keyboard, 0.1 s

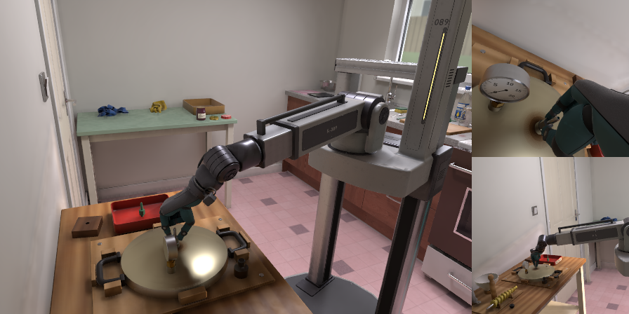R -138 483 705, 0 100 -1, -100 0 7, 0, tips 13 38 119, 16 62 122, 7 32 70, -8 28 65, -16 31 56. Base. Camera 1413, 1 35 94, 100 -3 0

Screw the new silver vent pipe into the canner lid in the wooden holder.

> r1 s1 e3
